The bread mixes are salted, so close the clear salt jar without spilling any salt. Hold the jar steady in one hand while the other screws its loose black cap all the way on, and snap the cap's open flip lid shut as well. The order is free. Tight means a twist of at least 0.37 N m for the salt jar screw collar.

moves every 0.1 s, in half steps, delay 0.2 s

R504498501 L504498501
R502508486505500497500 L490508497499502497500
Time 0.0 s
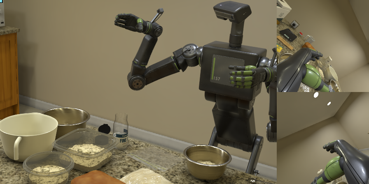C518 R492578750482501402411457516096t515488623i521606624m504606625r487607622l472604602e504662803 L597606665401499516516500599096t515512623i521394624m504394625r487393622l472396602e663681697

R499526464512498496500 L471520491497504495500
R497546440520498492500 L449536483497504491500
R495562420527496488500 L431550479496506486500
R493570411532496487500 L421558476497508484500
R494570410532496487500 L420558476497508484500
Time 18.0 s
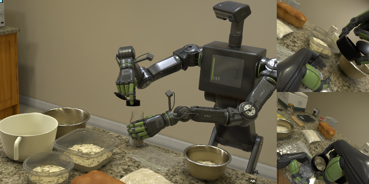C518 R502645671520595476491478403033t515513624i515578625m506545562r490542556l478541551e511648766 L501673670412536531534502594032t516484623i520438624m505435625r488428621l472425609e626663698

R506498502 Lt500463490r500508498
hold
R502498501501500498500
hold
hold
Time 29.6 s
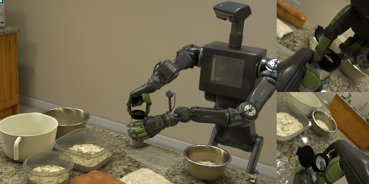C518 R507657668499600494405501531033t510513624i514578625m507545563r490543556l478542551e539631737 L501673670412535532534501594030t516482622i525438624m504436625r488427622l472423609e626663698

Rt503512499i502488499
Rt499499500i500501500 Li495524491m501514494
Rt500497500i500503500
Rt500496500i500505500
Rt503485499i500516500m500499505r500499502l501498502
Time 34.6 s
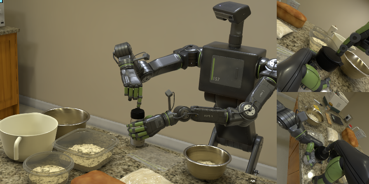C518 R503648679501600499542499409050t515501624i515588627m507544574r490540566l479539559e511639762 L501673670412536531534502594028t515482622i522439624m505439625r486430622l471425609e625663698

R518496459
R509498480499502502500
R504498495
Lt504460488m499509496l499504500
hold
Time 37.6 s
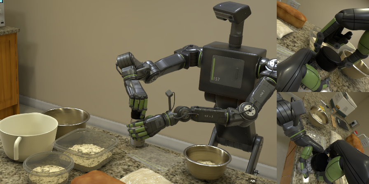C518 R507657668497600498547500412032t515514624i513579625m507544571r490540563l479539556e518637753 L501673670412536531534502594028t515482622i522439624m503438625r486430622l470425609e626663698

R505502497499592497500
R505502497498590499500m500500497r500501497l500501498
R503502497500584500500
R501502498500572500500t510545485m500500497
R498502499499560502500t515545485m500501498r499501498l500501499
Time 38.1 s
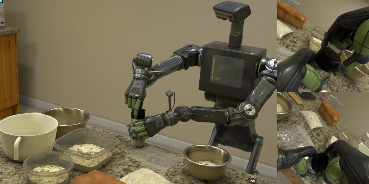C518 R507657668500600500466500406032t510514624i514579625m507544566r490540559l479540553e516645758 L501673670412536532535502594028t514482622i522438624m503438625r486430622l470424609e626662698

R497502501499550502500
R497502501500540500500t521545485m500501499l500501499
R499502502500530500500t522545485i504459485r500502499 L504500499498496499500
R499502502502518501500t523545485
R502502501502510501500t524546485
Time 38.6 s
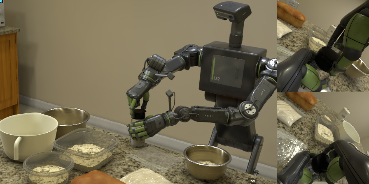C518 R508657668500600499426500433031t502515623i516577625m507545563r490541556l478541551e520644753 L501673670413536533536502593028t513482622i522439624m503438625r486429622l470424609e626662698

Rt525545484
hold
R503502499500504500500t526546484
R503502499500514500500
R501502498502526501500
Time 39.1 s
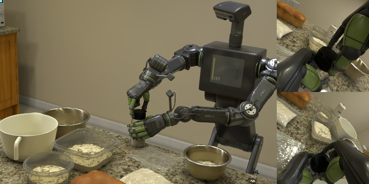C518 R507657668500600500421500439030t503516623i521577626m507545563r490543556l478541551e521644752 L501673670412535533536502593028t513481622i522439624m503438625r486429622l470424609e626662697

R501502498502532501500 Lt506461489i498522492r500506498l500506500
R503502499500532500500
R503502499500522500500
R500502500 Lt506460487i499524491m501511495r502506498l502505500
hold
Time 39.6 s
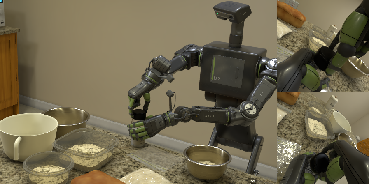C518 R508657668500600500411500455030t503515623i521576625m507545563r490543556l478541551e524643749 L501673670413536533536502593027t513481622i521439624m503439625r486430622l470424609e626661697

hold
hold
hold
Ll502503500
hold
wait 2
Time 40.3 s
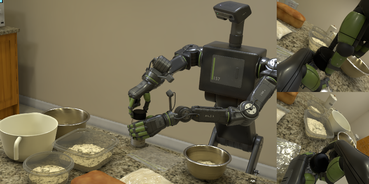C518 R508657668500600500410500455030t504515623i522576625m507545563r490543556l478541551e524642749 L501673670413536533536503593026t513481622i519438624m504440625r488430621l471424609e626661697

hold
hold
hold
R500500500500498500500t517529494i497472492
R500500500500490500500t503505500i499496499 Le496502505
R500500500500484500500t500498500i501502500
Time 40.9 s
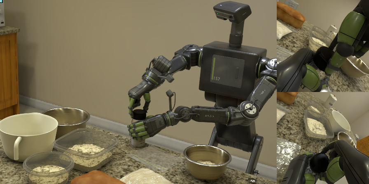C518 R508657668500600500411500455030t504515623i521576625m507545563r490543556l478541551e524642749 L501673670413536533536503593026t513481622i519438624m504440625r488430621l471424609e626661697

R502500501502480501500t501497500i502504500
R502498501502476501500t503491500i501508501m500499502r500499501l500499501 Le496498501
R504496501500474500500t508480500i498523500m500499505r500499502l501497503
R504496501500474500500t510482500i496519500m500498507r500498506l501498505
R501494503500474500500t508491501i495509499m500499507r500499504 Le497490495
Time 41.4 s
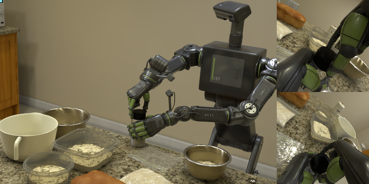C518 R507657668500600500421500439041t505508623i522583626m507545564r490542556l478541551e522644751 L501673670412536531535503594027t514481622i518439624m504440625r488430621l471424609e626661697

R502482501500480500500t505500501i496499499m500500506r500497504l500500503
R504470501500488500500t502503501r500498503
R503460503498492499500r500499503l500500502 L502496501e495488496
R502452507497490501500i499500500m500500501r500500502 L498494499503496499500t504460487e490484497
R498446520492490506500t500501500r500500502l500500502 L490492492502490501500e479488508
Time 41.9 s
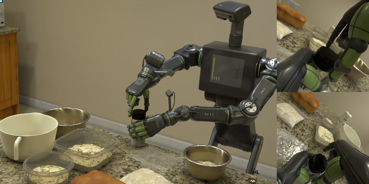C518 R507653668500600500433500426059t514496624i516596625m507544573r490539563l478539556e520643753 L501673670412536531534503594027t514481622i518438624m504440625r488431621l471424609e626659696

R495446534486490510500r500500502 L481490487500484500500e467486519
R491452547481492513500r500501501l501500502 L474492483500480500500e455482527
R488456557476494515500r500501501e460518558 L472492482500478500500e451478534
R488458561474494517500 L480496485500482500500e456480532
R491460560475494517500 L487496489499488502500e466482527
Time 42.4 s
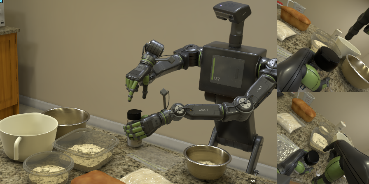C518 R505640675492599488440485421057t515497624i515596625m507543574r490540565l479539559e514642759 L496672666409536520522502597026t514481622i518438624m504441624r488432621l472425609e621656699

R495466549479496514500 L496502494499492502500e477488518
R496474537484496510500 L503502499500496500500
R498484518492498506500 L504502499
hold
hold
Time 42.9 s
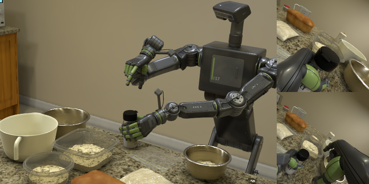C518 R501632688481593468447463424057t515497624i515596625m507543574r490540566l479539560e506647775 L493672663407536512514502599026t514481622i518438624m504441624r488432621l472425609e614653704

L504502501
hold
hold
hold
hold
hold
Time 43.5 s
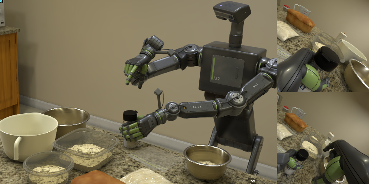C518 R501631687480593468447462424057t515497624i515596625m507543574r490540566l479539560e505647775 L492672663408536512514503599026t514481622i518438624m504441624r488432621l472425609e613653704

Lt504463489i502522493m501508496r500503500
Lt503474497i502512498m500496500r500495502l501497500
Lt501503505i501482505m500477503r500485502l498483499
Lt501521503i501466502m500463502r500467500l499477496
Lt501526500i501467499m500468501l500479494
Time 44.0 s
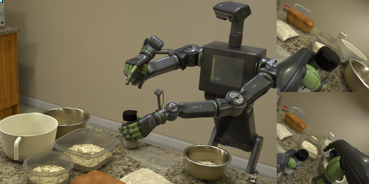C518 R501631687480593468447462424057t515497624i515596625m507543574r490540566l479539560e505647775 L492673663408536512514502599030t515483623i520436625m504439625r488430622l473423609e613653704

Lt500524496i502471494m500479499
Li501487497m500489498r500493499l501495498
Li500497500l500498499
Li500504501
Le497488497
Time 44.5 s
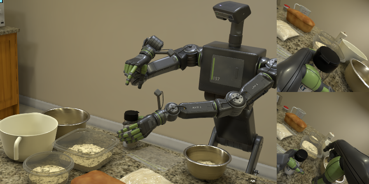C518 R501632687480593468447462424057t515497624i515596625m507543574r490540566l479539560e505647775 L492673663408536512514502599096t515513622i521394624m504400626r488398622l472398604e613653704

Lt500498500
L504494499t500496501
Lt500495502
L506496502t500496502e499490497
L506496502t500496501e499488496
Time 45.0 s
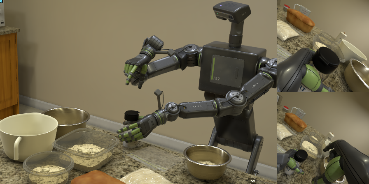C518 R501631687480593468447462424057t515497624i515596625m507543574r490540566l479539560e505647775 L493673663408536512514502599096t515512623i521402627m504398625r488397622l473402605e614652703

Le497488497
L506496500
L515492501
L525492500
L535490497
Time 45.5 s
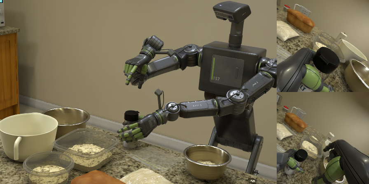C518 R501631687480593468447462424057t515497624i515596625m507543574r490540566l479539560e505647775 L493673663408536512514502599092t515507624i521402627m504398625r488397622l473402605e614650701

L541488497t500501500
L543488497t500502500e542502468
L543488497
L548482495
L554478495
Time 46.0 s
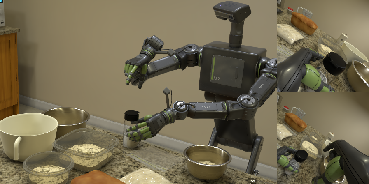C518 R501631687480593468447462424057t515497624i515596625m507543574r490540566l479539560e505647775 L502670662408536512514502599093t515509624i521402627m504398625r488397622l473401605e624652693

L561470493
L563468493e559490467
L557468493e552484471
L544476495e538490481
L524484497e520492490
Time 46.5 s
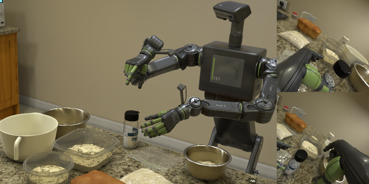C518 R501631687480593468447462424057t515497624i515596625m507543574r490540566l479539560e505647775 L517664660408537512514502599094t515509624i521402627m504398625r488397622l473401605e640652685

L508494501
hold
hold
hold
hold
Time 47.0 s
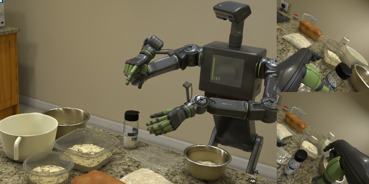C518 R501631687480593468447462424057t515497624i515596625m507543574r490540566l479539560e505647775 L521662659408537512514502599094t515509624i521402627m504398625r488397622l473401605e645650682

hold
L504498499
hold
hold
hold
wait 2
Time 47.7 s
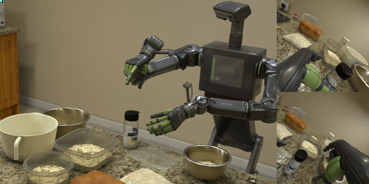C518 R501631687480593468447462424057t515497624i515596625m507543574r490540566l479539560e505647775 L521662659408537512514502599094t515509624i521402627m504398625r488397622l473401605e645650682

hold
hold
hold
hold
hold
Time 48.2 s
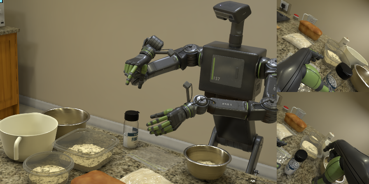C518 R501631687480593468447462424057t515497624i515596625m507543574r490540566l479539560e505647775 L521662659408537512514502599094t515509624i521402627m504398625r488397622l473401605e645650682

done
